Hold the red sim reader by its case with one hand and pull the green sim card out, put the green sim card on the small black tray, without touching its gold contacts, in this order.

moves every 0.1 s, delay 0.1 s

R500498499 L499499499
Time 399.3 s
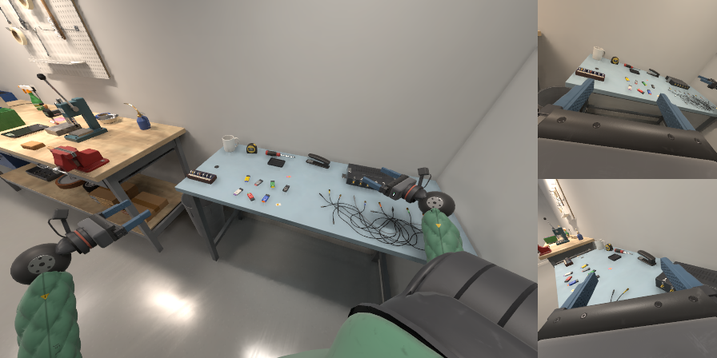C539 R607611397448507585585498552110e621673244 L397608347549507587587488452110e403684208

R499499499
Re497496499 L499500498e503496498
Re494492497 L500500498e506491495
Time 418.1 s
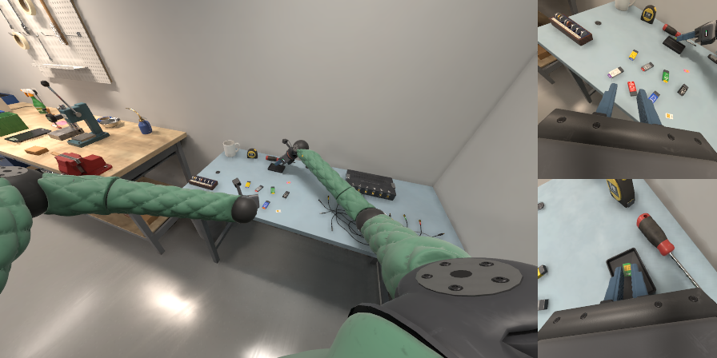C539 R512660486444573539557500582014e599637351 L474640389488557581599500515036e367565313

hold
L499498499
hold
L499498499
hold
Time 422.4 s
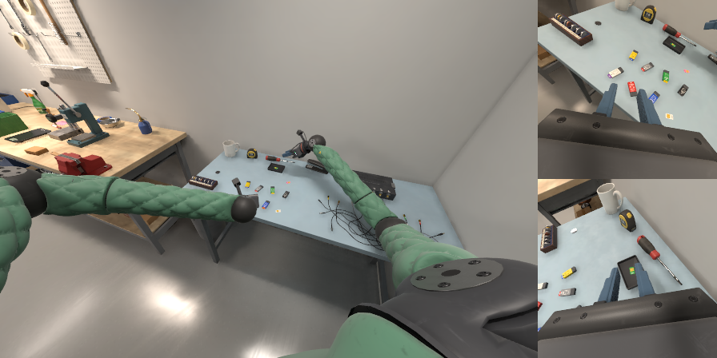C539 R523639478433557547557500582027e614639342 L474640389488557581599500515036e367564313

hold
hold
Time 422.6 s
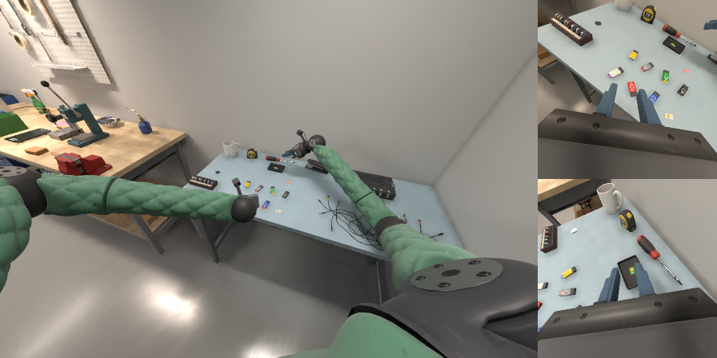C539 R523639478433557547557500582027e614639342 L474640389488557581599500515036e367564313

hold
hold
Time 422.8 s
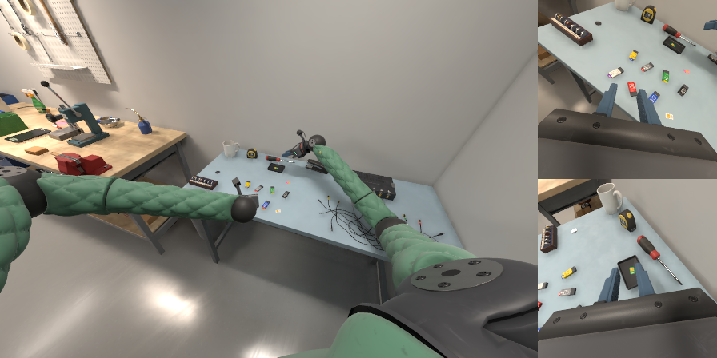C539 R523639478433557547557500582027e614639342 L474640389488557581599500515036e367564313

done
